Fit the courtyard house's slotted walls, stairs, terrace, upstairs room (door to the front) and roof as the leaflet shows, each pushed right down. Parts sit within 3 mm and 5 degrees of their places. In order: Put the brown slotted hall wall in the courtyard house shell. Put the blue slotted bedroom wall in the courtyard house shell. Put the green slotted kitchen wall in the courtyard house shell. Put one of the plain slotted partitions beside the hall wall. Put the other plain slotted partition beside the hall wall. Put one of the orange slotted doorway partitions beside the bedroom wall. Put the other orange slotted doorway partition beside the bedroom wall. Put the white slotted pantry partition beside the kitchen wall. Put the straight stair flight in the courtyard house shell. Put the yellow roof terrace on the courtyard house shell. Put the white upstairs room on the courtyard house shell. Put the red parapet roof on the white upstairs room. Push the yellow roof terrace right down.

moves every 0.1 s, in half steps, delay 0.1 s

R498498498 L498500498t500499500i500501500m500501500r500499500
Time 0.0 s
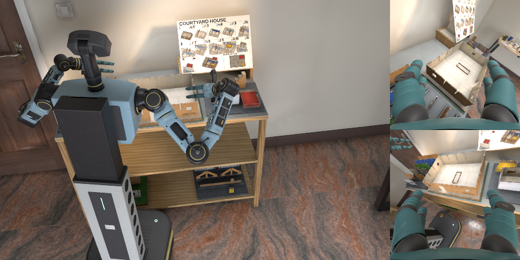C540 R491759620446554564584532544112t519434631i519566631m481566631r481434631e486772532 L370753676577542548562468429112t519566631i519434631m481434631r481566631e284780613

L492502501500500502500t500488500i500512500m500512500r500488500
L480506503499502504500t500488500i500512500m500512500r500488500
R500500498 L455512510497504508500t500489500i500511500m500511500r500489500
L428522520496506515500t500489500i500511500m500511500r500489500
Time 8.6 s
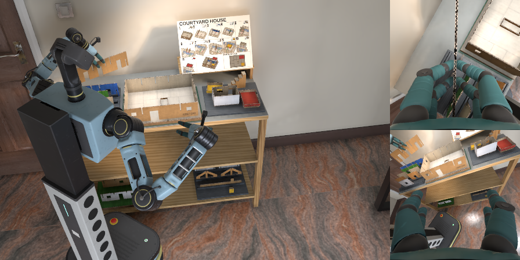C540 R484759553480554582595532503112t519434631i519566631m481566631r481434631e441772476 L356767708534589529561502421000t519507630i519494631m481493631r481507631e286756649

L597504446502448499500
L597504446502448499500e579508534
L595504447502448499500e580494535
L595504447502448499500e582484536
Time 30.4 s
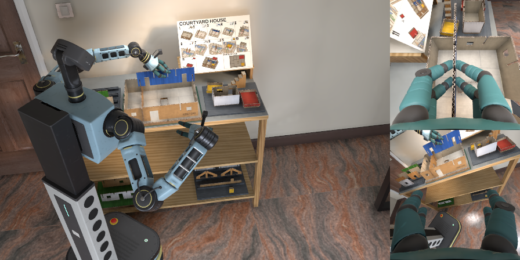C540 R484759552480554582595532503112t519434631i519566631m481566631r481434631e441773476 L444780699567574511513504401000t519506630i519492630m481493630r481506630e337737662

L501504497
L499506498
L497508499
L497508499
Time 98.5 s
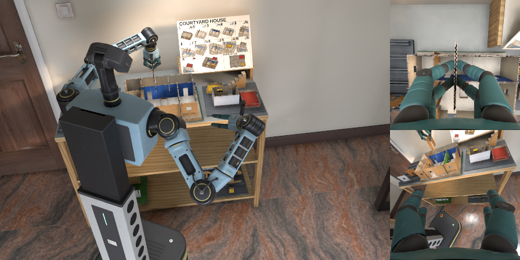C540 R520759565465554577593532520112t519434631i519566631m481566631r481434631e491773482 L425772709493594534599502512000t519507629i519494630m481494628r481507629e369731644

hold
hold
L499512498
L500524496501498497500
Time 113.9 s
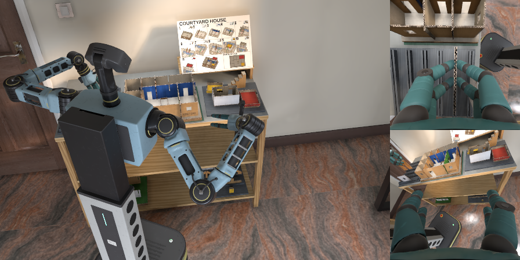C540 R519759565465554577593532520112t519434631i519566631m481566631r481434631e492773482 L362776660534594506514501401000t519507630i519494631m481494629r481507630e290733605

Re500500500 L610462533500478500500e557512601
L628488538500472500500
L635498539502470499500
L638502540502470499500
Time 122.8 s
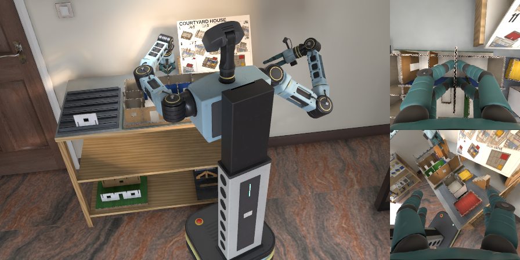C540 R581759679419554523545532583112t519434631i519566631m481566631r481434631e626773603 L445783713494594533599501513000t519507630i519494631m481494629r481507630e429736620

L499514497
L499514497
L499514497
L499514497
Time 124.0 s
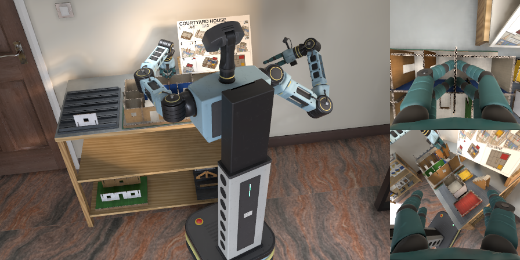C540 R581759679419554523545532583112t519434631i519566631m481566631r481434631e626773603 L445790713494594533599501513000t519507630i519494631m481494629r481507630e429740620

L499510497
L499510497
L499510497
L499512497
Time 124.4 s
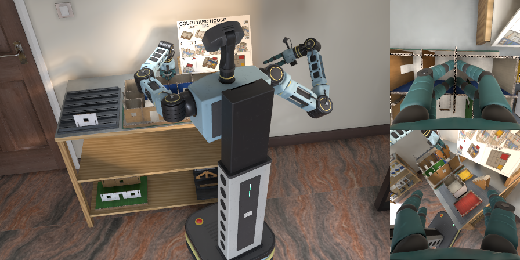C540 R581759679419554523545532583112t519434631i519566631m481566631r481434631e626773603 L445792713494594533599501513000t519507630i519494631m481494629r481507630e429741620

L499514497
L499516497
L499516497
L499514497
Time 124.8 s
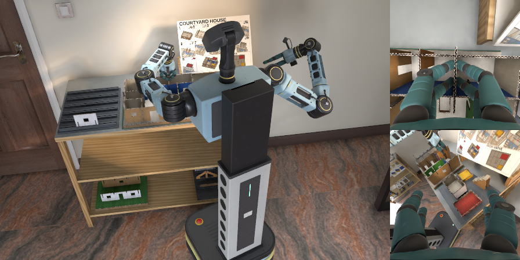C540 R581759679419554523545532583112t519434631i519566631m481566631r481434631e626773603 L445794713494594533599501513000t519507630i519494631m481494629r481507630e429742620

L499514497
L499514497
L499514497
L499514497
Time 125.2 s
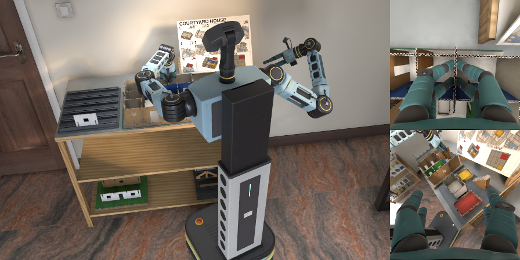C540 R581759679419554523545532583112t519434631i519566631m481566631r481434631e626773603 L445797713494594533599501513000t519507630i519494631m481494629r481507630e429743620

L499514497
L499514497i500539466r500466475
L499514497
L499514497
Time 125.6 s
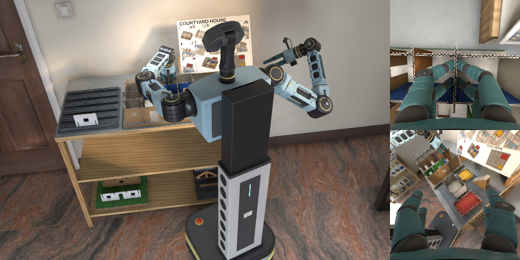C540 R581759679419554523545532583112t519434631i519566631m481566631r481434631e626773603 L445799713494594533599501513000t519507630i519494631m481494629r481507630e429744620

L499514497
L499514497
L499514497
L499514497
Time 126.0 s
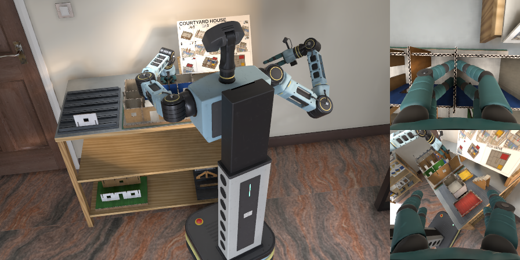C540 R581759679419554523545532583112t519434631i519566631m481566631r481434631e626773603 L445802713494594533599501513000t519507630i519494631m481494629r481507630e429745620

L499512497
hold
L498500499
L498500499500500500500
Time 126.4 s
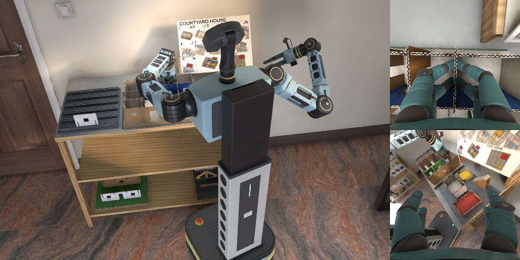C540 R581759679419554523545532583112t519434631i519566631m481566631r481434631e626773603 L445802713494594533599501513000t519507630i519494630m481494629r481507630e430746620

hold
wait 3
L499498497t500483491i500530478m500524484r500474484
Lt500495498i500510496m500508497r500492497
L499492497t500501500i500499500m500499500r500501500
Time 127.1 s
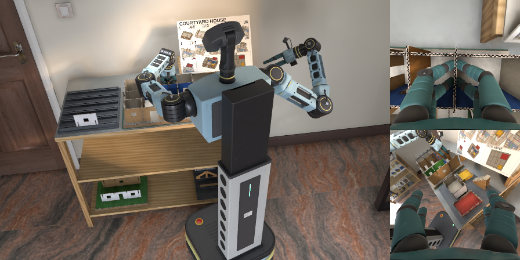C540 R581759679419554523545532583112t519434631i519566631m481566631r481434631e626773604 L445802713494594533599501513000t519508630i519494631m481493629r481507630e429745620

L499484497t500503500i500497500m500497500r500503500
L499468497t500505500i500494500m500495500r500505500
L499450497t500518500i500480499m500482500r500518500
L499426497t500516501i500482500m500483501
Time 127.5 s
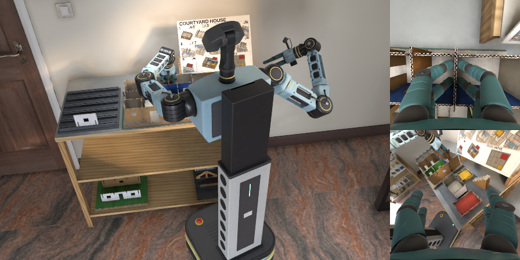C540 R581759679419554523545532583112t519434631i519566631m481566631r481434631e626773603 L444799713494594533599501514007t519513630i519489631m481489630r481512631e429744620

L496408494500498500500t500510501i500488500m500488501r500512500
L477400482500490500500t500502500r500504500
L456410466498480499500
L426438447498468499500
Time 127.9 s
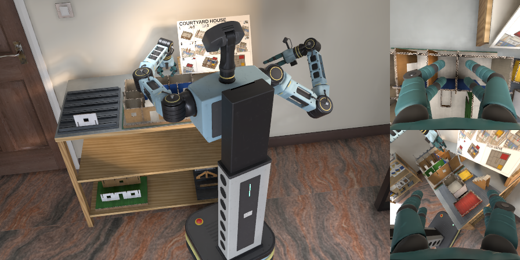C540 R581759679419554523545532583112t519434631i519566631m481566631r481434631e626773603 L443786711493594533599501516035t519526631i519474631m481475631r481526631e427739619

L402468431496458498500
L388492420496452498500
L382504417496450498500
L381508414496448498500
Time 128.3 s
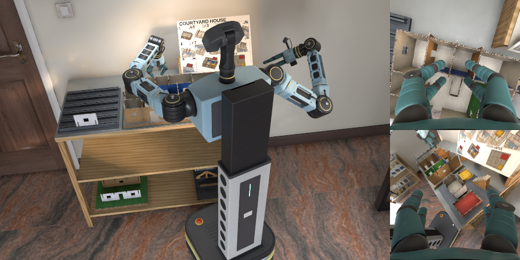C540 R581759679419554523545532583112t519434631i519566631m481566631r481434631e626773603 L428780701487594530593501538035t519526631i519474631m481475631r481526631e417735612

L381508414496448498500
L380508413495448497500
L380510413495448496500
L378510413497448496500
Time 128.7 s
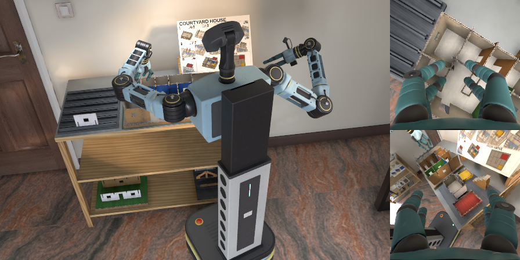C540 R581759679419554523545532583112t519434631i519566631m481566631r481434631e626773603 L409781688480595524578500562035t519526631i519474631m481475631r481526631e407736601

L380508413497448496500
L380508413496448498500
L381508416496448498500
L381508416496448498500
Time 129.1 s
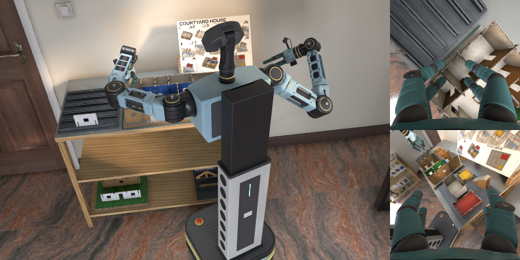C540 R581759679419554523545532583112t519434631i519566631m481566631r481434631e626773603 L389783674477596517558500582035t519526631i519474631m481475631r481526631e401737590

L381508416499448497500
L381508414499448497500
L381508414499448497500
L381506414499448497500
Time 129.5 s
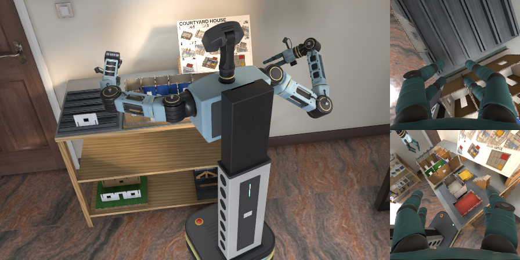C540 R581759679419554523545532583112t519434631i519566631m481566631r481434631e626773603 L370784661475596509532500595035t519526631i519474631m481475631r481526631e398737582

L381506416499448497500
L384506418499450497500
L392506424498452499500
L413506436500462500500
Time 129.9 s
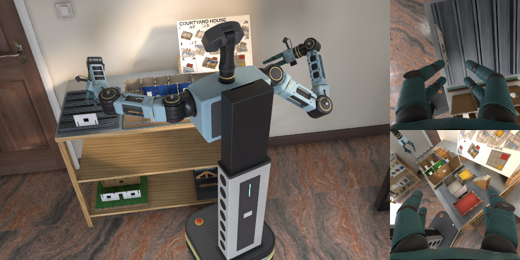C540 R581759679419554523545532583112t519434631i519566631m481566631r481434631e626773603 L351785648476597501504500600035t519526631i519474631m481475631r481526631e397737578

L438504455500472500500
L464500474
hold
L495498496
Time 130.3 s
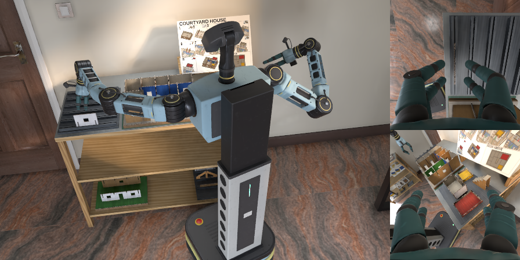C540 R581759679419554523545532583112t519434631i519566631m481566631r481434631e626773603 L340786641477597497488500599035t519526631i519474631m481475631r481526631e397737579

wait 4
L503500499
hold
hold
L503498499
hold
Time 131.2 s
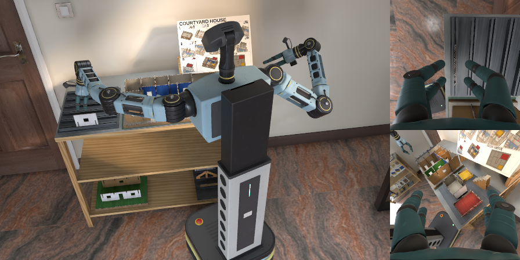C540 R581759679419554523545532583112t519434631i519566631m481566631r481434631e626773603 L341786641476597497488500599035t519526631i519474631m481475631r481526631e397737579

hold
L501510498t500495500i500505500m500505500r500495500
L501526498
L501552498i500505500m500505500r500495500
L501570498t500495500i500505500m500505500r500495500
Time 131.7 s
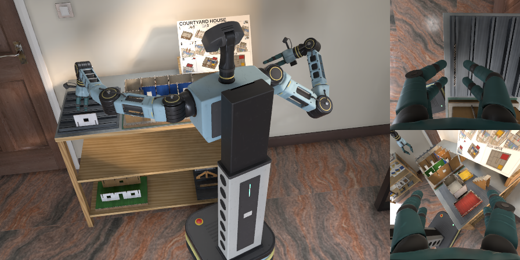C540 R581759679419554523545532583112t519434631i519566631m481566631r481434631e626773603 L341790641476597497488500599026t519521631i519479631m481479631r481521631e397738579

L501572498i500505500m500505500r500495500
L501564498t500496500i500505500m500505500r500495500
L502550496t500496500i500505500m500505500r500495500
L502536496t500496500i500505500m500505500r500495500
